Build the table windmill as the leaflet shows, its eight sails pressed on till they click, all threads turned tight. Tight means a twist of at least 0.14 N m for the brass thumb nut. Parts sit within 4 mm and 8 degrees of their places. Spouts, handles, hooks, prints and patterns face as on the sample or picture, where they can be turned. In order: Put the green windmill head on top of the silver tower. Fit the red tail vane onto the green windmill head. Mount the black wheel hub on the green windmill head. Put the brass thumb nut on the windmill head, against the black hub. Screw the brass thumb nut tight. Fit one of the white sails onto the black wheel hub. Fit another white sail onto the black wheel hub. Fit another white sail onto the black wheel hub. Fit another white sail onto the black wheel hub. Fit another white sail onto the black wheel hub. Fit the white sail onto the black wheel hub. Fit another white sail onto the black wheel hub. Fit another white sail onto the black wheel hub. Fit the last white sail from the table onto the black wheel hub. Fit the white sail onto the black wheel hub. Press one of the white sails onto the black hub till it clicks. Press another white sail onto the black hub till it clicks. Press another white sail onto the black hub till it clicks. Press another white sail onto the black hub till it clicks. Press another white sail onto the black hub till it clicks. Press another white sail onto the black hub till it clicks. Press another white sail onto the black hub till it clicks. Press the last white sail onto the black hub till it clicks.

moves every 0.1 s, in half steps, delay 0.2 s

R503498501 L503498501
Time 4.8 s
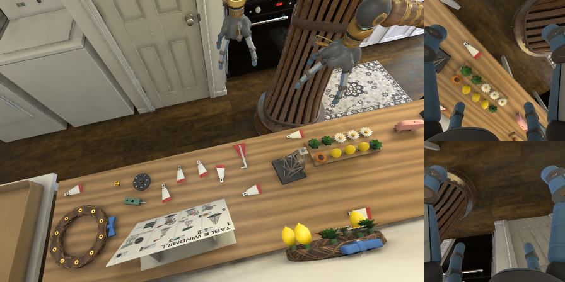C562 R516661453501600493426505567195t500390679i609500679m500609679r391500679e532602560 L603660403492600505475493597196t500610679i610500679m500390679r390500679e710605423

hold
R503500501
R503504503
R503506503e499510498 Le498506496
R503508501e498514496
R503510501e498516496 Le498512494
R503512501e498516496 Le497512493
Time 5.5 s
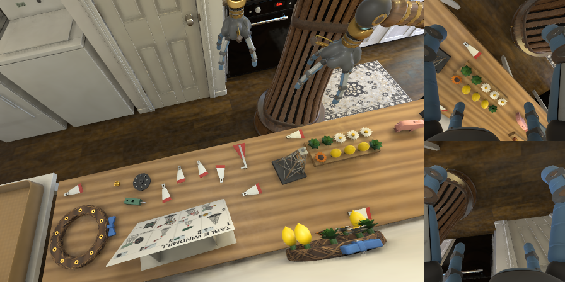C562 R516662453501600493426505567195t500390679i609500679m500609679r391500679e532603560 L603660403492600505475493597196t500610679i610500679m500390679r390500679e710605423

R503514501e498520496 Le497514493
R503516501e498520496 Le497514493
R503520503e498522496 L503498503e496516491
R503522503e499526498 Le496518491
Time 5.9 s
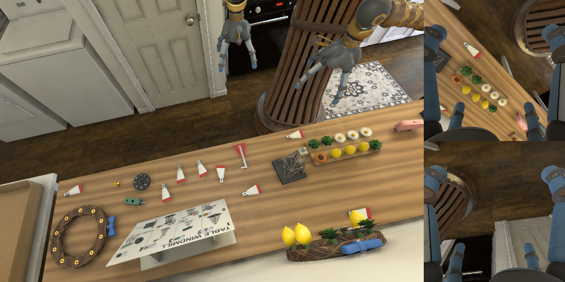C562 R516665453501600493426505567195t500390679i609500679m500609679r391500679e532606560 L603660403492600505475493597196t500610679i610500679m500390679r390500679e710608422

R503522501e500528496 Le495520489
R503524501e500530496 Le495520489
R503528501e498532496 Le495522487
R503530501e498532496 L503498501e495524487
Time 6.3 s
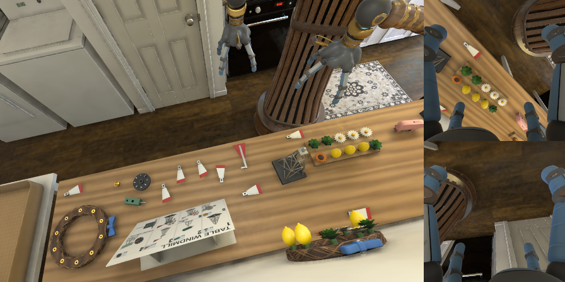C562 R516670453501600493426505567195t500390679i609500679m500609679r391500679e532611560 L603660403492600505475493597196t500610679i610500679m500390679r390500679e709612420

R503532501e498534496 Le492524486
R503532501e499536498 Le492526486
R503534503e499538498 Le491528484
R503536503e499540498 L503498501e491528484
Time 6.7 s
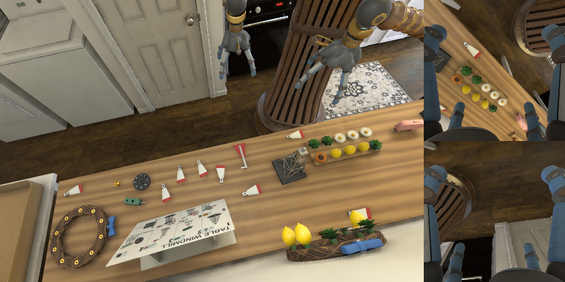C562 R516677453501600493426505567195t500390679i609500679m500609679r391500679e532618560 L603660403492600505475493597196t500610679i610500679m500390679r390500679e708617418

R503538501e500542496 Le491528482
R503538501e500542496 Le491528482
R503540501e498542496 Le491528482
R503542501e498542496 Le489528483
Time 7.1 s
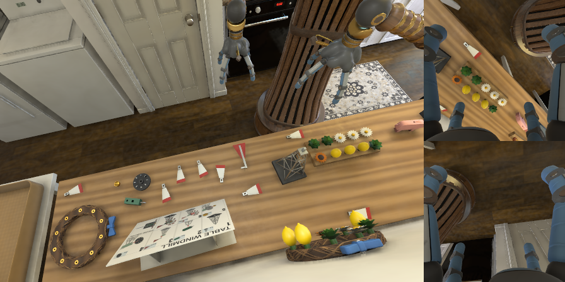C562 R516685453501600493426505567195t500390679i609500679m500609679r391500679e532627560 L603660403491600505475493597196t500610679i610500679m500390679r390500679e707624415

R503542501e501542497 Le489526483
R503542501e501542497 Le489524483
R503544501e501542497 Le490524480
R503544503e501542497 Le491520478
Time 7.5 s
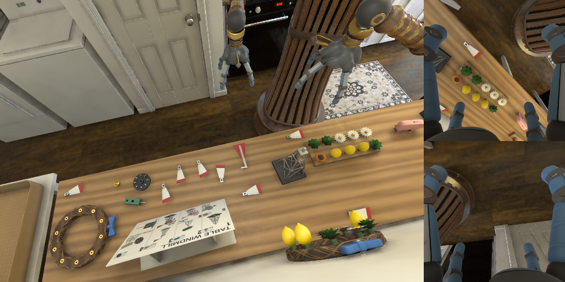C562 R516695453501600493426505567195t500390679i609500679m500609679r391500679e532636560 L603660403492600505475493597196t500610679i610500679m500390679r390500679e705630412

R503540503e501542497 Le493514473
R501536502e498540496 Le495510467
R503538501e498542496 Le497506465
R503540501e498542496 L503498501e498504464
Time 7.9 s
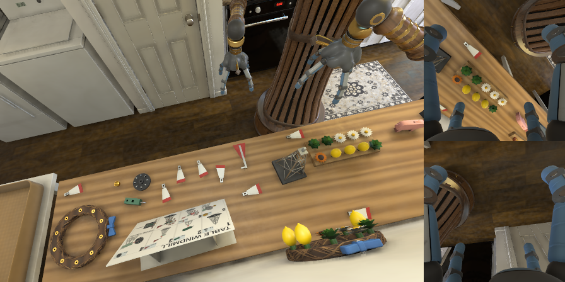C562 R516705453501600493426505567195t500390679i609500679m500609679r391500679e532645560 L603660403492600505475493597196t500610679i610500679m500390679r390500679e703635407

R503540501e498542496 Le497504467
R501538502e498542496 Le496506469
R503538501e501542497 Le497506471
R503536501e501542497 Le496504474
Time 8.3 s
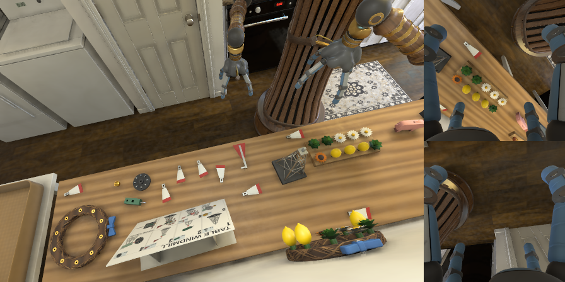C562 R516714453501600493426505567195t500390679i609500679m500609679r391500679e532654560 L603660403492600505475493597196t500610679i610500679m500390679r390500679e703636400

R503538501e498540496 Le496504474
R503536501e498540496 Le496506474
R503536503e498542496 Le495506476
R501538502e499542498 Le495506476
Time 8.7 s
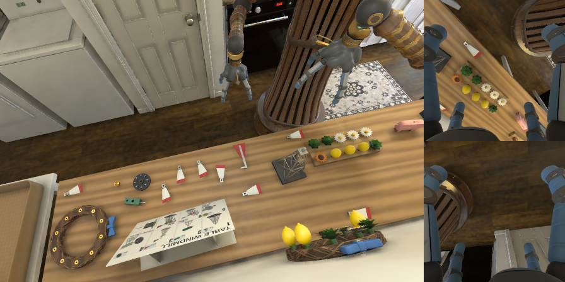C562 R516723453501600493426505567195t500390679i609500679m500609679r391500679e532662560 L603660403492600505475493597196t500610679i610500679m500390679r390500679e702637394

R501540502e498542496 Le495504478
R503538501e498542496 Le495504478
R503538501e498542496 L503500501e494506479
R503538501e498542496 Le494506481
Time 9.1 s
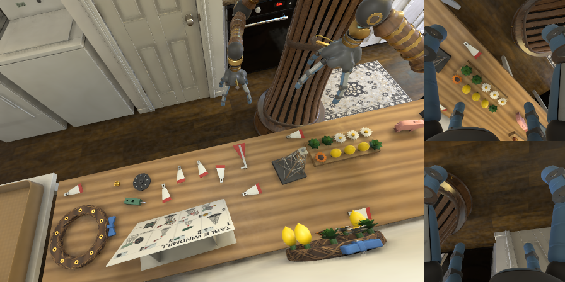C562 R516731453501600493426505567195t500390679i609500679m500609679r391500679e532671560 L603660403492600505475493597196t500610679i610500679m500390679r390500679e701638388

R503536501e498542496 Le494506481
R503536501e498542496 Le495506483
R503534501e498542496 Le493506483
R503532501e498542496 Le494506485
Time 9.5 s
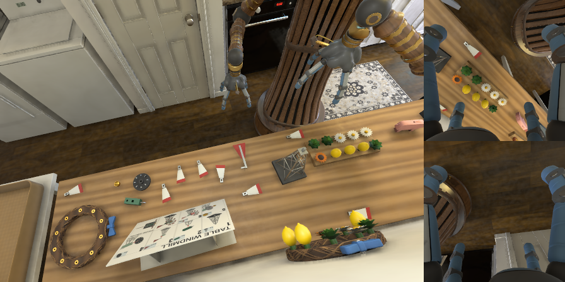C562 R516740453501600493426505567195t500390679i609500679m500609679r391500679e532680560 L603660403492600505475493597196t500610679i610500679m500390679r390500679e700639384

R501530502e498538496 Le495506487
R501526502e498534496 Le495504489
R503524501e498530496 L503500501e496504491
R503524501e498526496 Le497504493
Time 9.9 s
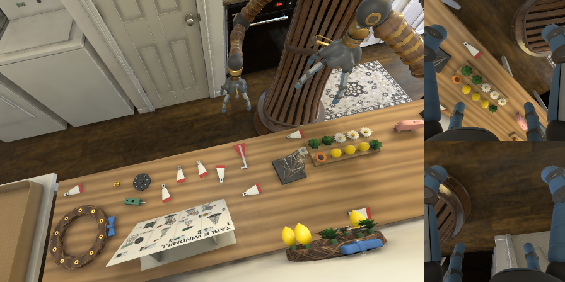C562 R516748453501600493426505567195t500390679i609500679m500609679r391500679e532689560 L603660403492600505475493597196t500610679i610500679m500390679r390500679e698641381

R503524501e498524496 Le497504493
R503522501e498524496 Le498504494
R501518502e500522496 Le498504494
R501514502e500518496 Le498502496
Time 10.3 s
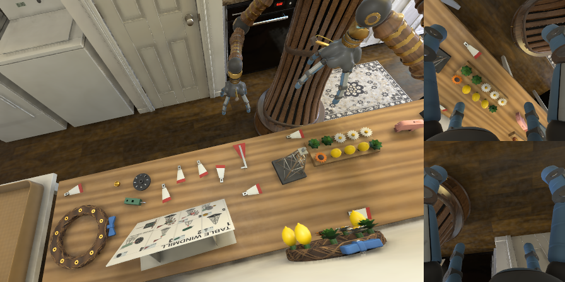C562 R516753453501600493426505567195t500390679i609500679m500609679r391500679e532695560 L603660403492600505475493597196t500610679i610500679m500390679r390500679e697641379

R503512501e498516496 Le498502496
R503512501e498514496 L503500503
R502508499e498510496
R502506499e500508496
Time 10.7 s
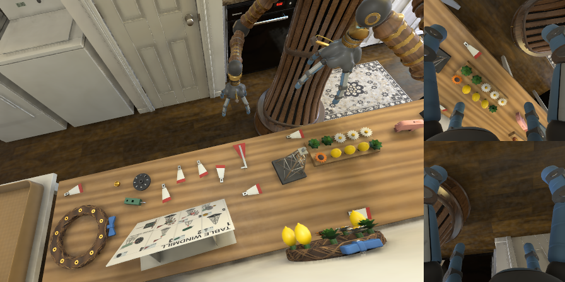C562 R516757453501600493426505567195t500390679i609500679m500609679r391500679e532699560 L603660403492600505475493597196t500610679i610500679m500390679r390500679e697642377

R503504501e501506497
hold
hold
R495494509
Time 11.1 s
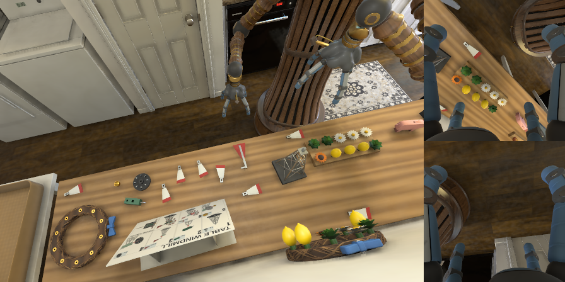C562 R516759453501600493426505567195t500390679i609500679m500609679r391500679e532700560 L603660403492600505475493597196t500610679i610500679m500390679r390500679e697642377

R488486518
R477474533
R465462547e490478534
R453452560e488468544
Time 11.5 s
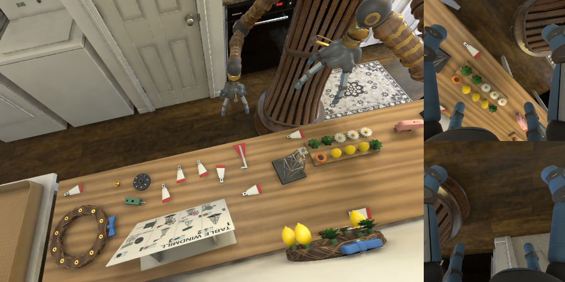C562 R514757456501600493426505567195t500390679i609500679m500609679r391500679e532700562 L603660403492600505475493597196t500610679i610500679m500390679r390500679e697642377

R447446567e490466549
R445444572e492464549
R445442572e493464546
R445442572e494462543
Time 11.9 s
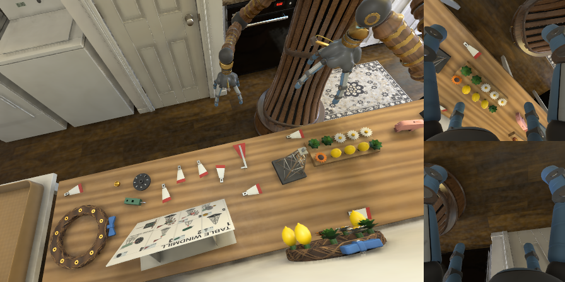C562 R503746469500600493426505567195t500390679i609500679m500609679r391500679e530693572 L603660403492600505475493597196t500610679i610500679m500390679r390500679e697642377

R444444570e493462542
R444444570e492460540
R445444572e494460539
R445442572e493458537
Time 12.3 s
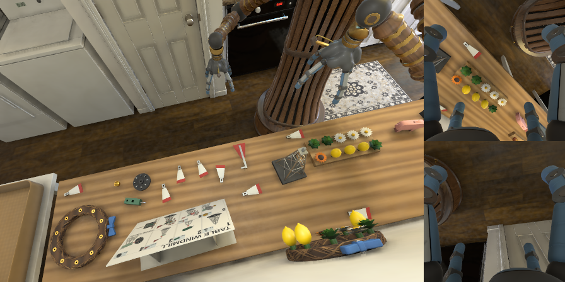C562 R490734484501600493426505567195t500390679i609500679m500609679r391500679e530685583 L604660403492600505475493597196t500610679i610500679m500390679r390500679e697642377

R444442570
R444444570
R446446569
R452450563
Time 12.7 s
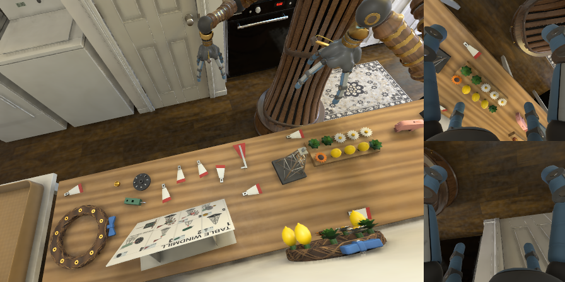C562 R478721500501600493426505567195t500390679i609500679m500609679r391500679e529676591 L604660403492600505475493597196t500610679i610500679m500390679r390500679e697642377

R461458553
R475470538
R484482524
R494490511
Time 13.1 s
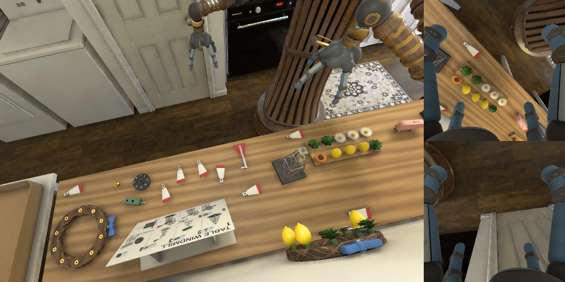C562 R468711512501600493426505567195t500390679i609500679m500609679r391500679e528668597 L603660403492600505475493597196t500610679i610500679m500390679r390500679e697642377

hold
R503498501
hold
hold
hold
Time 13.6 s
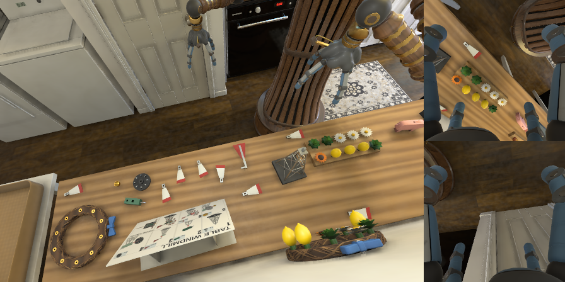C562 R466710514501600493426505567195t500390679i609500679m500609679r391500679e528666599 L603660403492600505475493597196t500610679i610500679m500390679r390500679e697642377

hold
R505498502
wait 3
B500499501
B501495503
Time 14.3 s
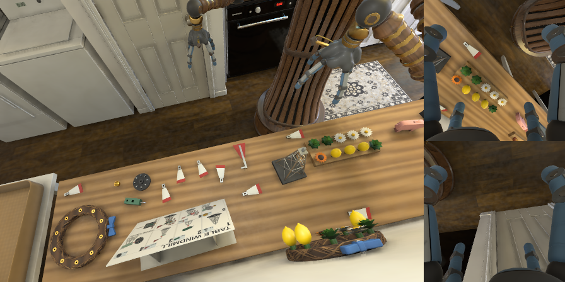C562 R466710514501600493426505567195t500390679i609500679m500609679r391500679e528666599 L604660403492600505475493597196t500610679i610500679m500390679r390500679e697642377

B502488506
B503482509
B503476512
B504470516
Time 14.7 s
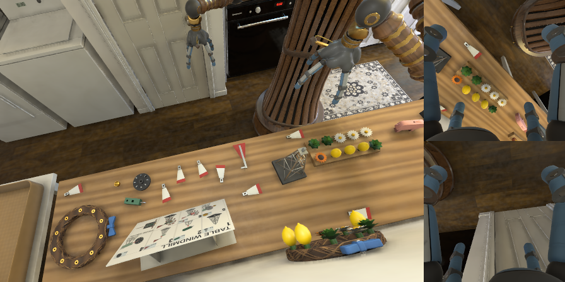C562 R463709512500600493425505566195t500390679i609500679m500609679r391500679e525666598 L602660402491599505474493596196t500610679i610500679m500390679r390500679e696642378

R501498502 B506465519
B507461521
B507457523
B508452525
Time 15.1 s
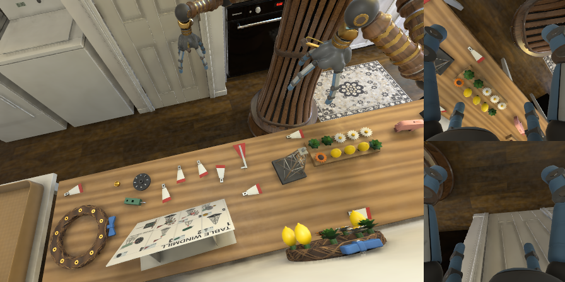C562 R450710505501600493422505562195t500390679i609500679m500609679r391500679e509666594 L594660402491600504469493595196t500610679i610500679m500390679r390500679e689642382

B509449527
B509446529
B510444531
B510441531
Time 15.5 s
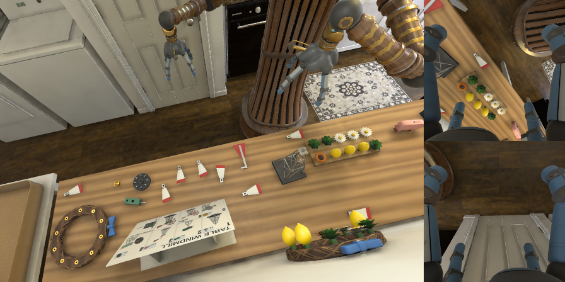C562 R430710492502600493417505556195t500390679i609500679m500609679r391500679e483666585 L582660401491600504462493592196t500610679i610500679m500390679r390500679e679642388

B510440532
B510440532
B511440532
B511441532
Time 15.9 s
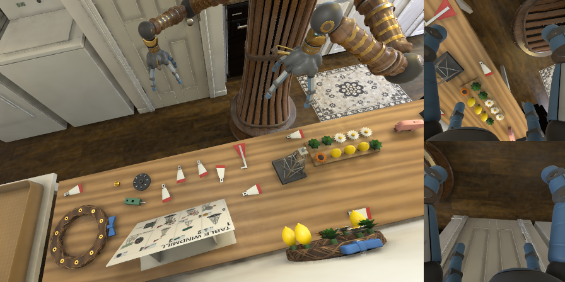C562 R408710473502600494412505547195t500390679i609500679m500609679r391500679e452666572 L568660397491600503453493588196t500610679i610500679m500390679r390500679e666642394

B510442532
B510444530
B509446528
B508449527
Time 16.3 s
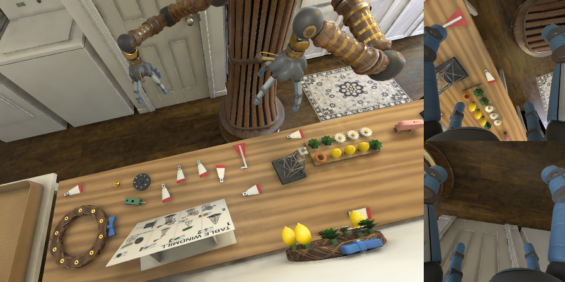C562 R387710452503600494408505538195t500390679i609500679m500609679r391500679e421666555 L554660392491600502445493583196t500610679i610500679m500390679r390500679e652642399

B508453526
B507457523
B506461520
B505466518
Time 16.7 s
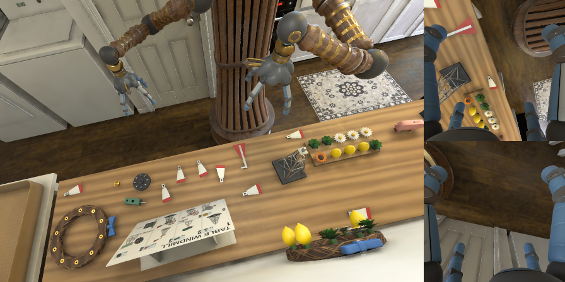C562 R372710434503600494405505531195t500390679i609500679m500609679r391500679e397666538 L542660388490600501438493578196t500610679i610500679m500390679r390500679e640642402

B505472516
B504478512
B503483509
B502489506
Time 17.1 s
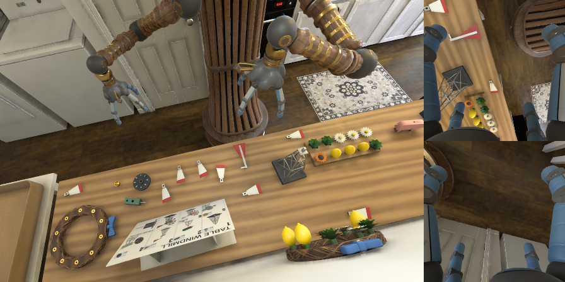C562 R362710421504600494404505526195t500390679i609500679m500609679r391500679e381666526 L535660384490600501434493575196t500610679i610500679m500390679r390500679e631642404

B501495503
hold
hold
hold
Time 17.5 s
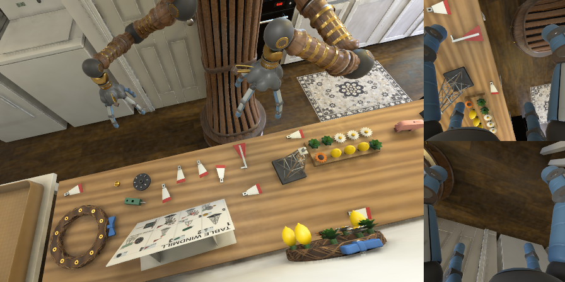C562 R360710417504600495403505524195t500390679i609500679m500609679r391500679e375666521 L533660383490600501433493574196t500610679i610500679m500390679r390500679e628642404

R506502498499498498500
R515504494496496495500e500500500
R529506491492492490500e503498507
R544504486488490486500e505498511
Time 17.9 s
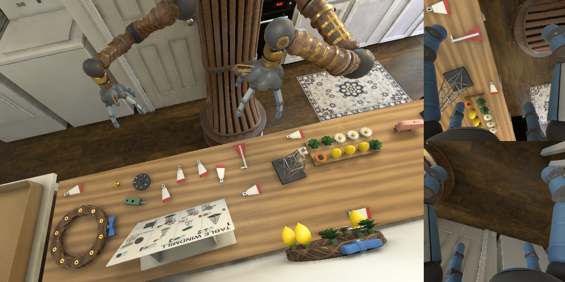C562 R361710417505600494403506523195t500390679i609500679m500609679r391500679e376666521 L534660383490600501433493574196t500610679i610500679m500390679r390500679e628642404

R557504481482488482500e507496517
R571504478478486479500e510498520
R581502476476486473500e513500521
R590496472472486468500e514498524
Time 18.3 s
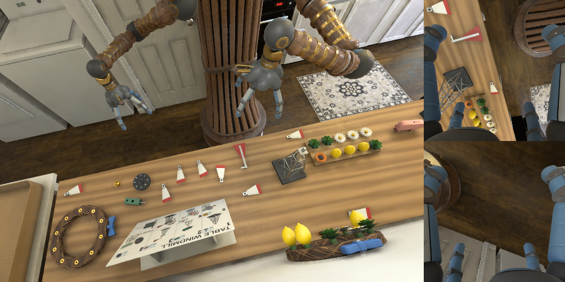C562 R372712413517597485403519514195t500390679i609500679m500609679r391500679e377665524 L534660383490600501433493574196t500610679i610500679m500390679r390500679e628642404

R598486471469488465500e518498527
R602474470465490462500e519498531
R602464470463494461500e522498532
R598452469462500459500e524498533
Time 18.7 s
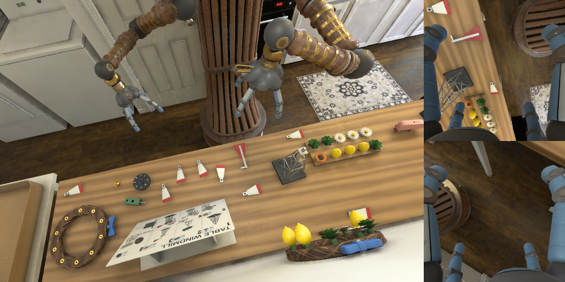C562 R393710405541586468409542499195t500390679i609500679m500609679r391500679e380665529 L534660383490600501433493574196t500610679i610500679m500390679r390500679e628642404

R589442470463506457500e527498534
R577436471463512457500e529500536
R562430471465516456500e529500536
R543430474468520457500e531500533
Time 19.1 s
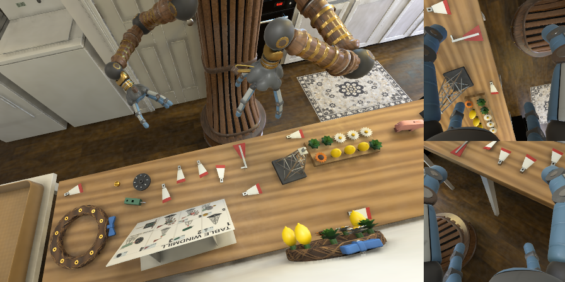C562 R414698398562559448425565485195t500390679i609500679m500609679r391500679e384663537 L534660383490600501433493574196t500610679i610500679m500390679r390500679e628642404

R526432474471526460500e532502532
R510438477476530462500e532504532
R497448482479530465500e531502528
R486458486485532467500e532502526
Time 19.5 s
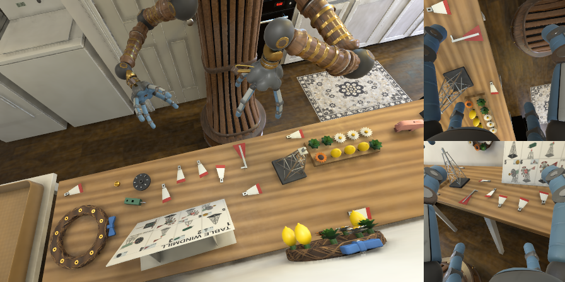C562 R422683390564526427444581480195t500390679i609500679m500609679r391500679e390662544 L534660383490600501433493574196t500610679i610500679m500390679r390500679e628642404

R478470489489532472500e529502525
R475480493492530475500e525502520
R474488495495526478500e522502517
R478492498498522484500e520502513
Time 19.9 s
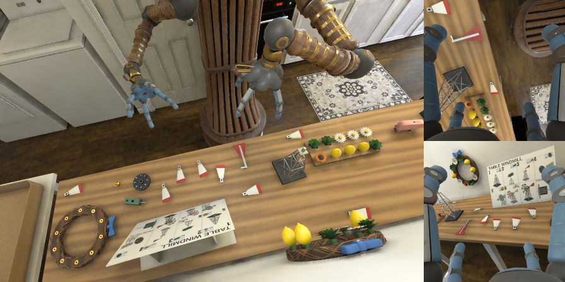C562 R417674386548505413459590483195t500390679i609500679m500609679r391500679e396661551 L534660383490600501433493574196t500610679i610500679m500390679r390500679e628642404

R480496499499518487500e517502510
R486500502500514489500e511502506
R491500504501508493500e506500504
R497500503501504497500e501500502
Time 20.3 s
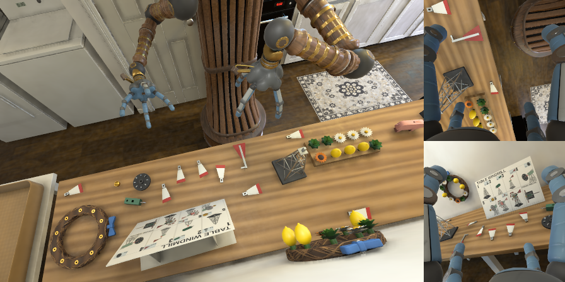C562 R412673385535499406469594488195t500390679i609500679m500609679r391500679e400661554 L534660383490600501433493574196t500610679i610500679m500390679r390500679e628642404

R501498502
hold
hold
hold
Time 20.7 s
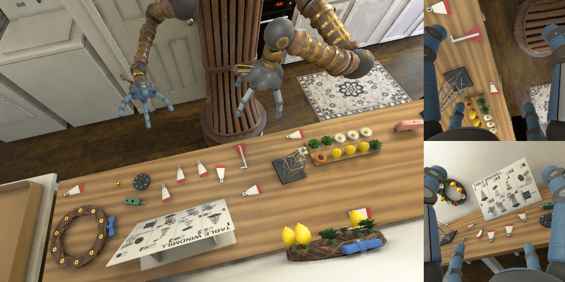C562 R411673385532499405471595489195t500390679i609500679m500609679r391500679e401661555 L534660383490600501433493574196t500610679i610500679m500390679r390500679e628642404

hold
R503496501498498505500
R504492498496496510500
R507490495494494517500
R509486494491492525500e479494485
R512482493489490532500e474492483
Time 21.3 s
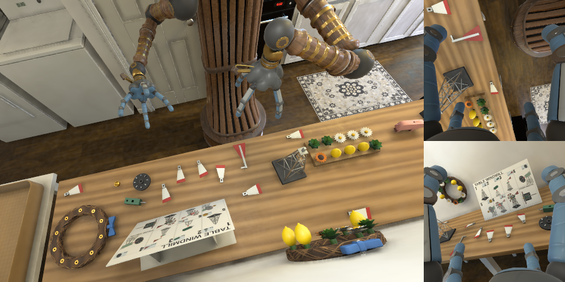C562 R411672385534499406466593487195t500390679i609500679m500609679r391500679e401662554 L534660383490600501433493574196t500610679i610500679m500390679r390500679e628642404

R513480490485488538500e469496478
R517476489481484544500e465498473
R519474488479482549500e463496467
R520474485476482553500e462496464
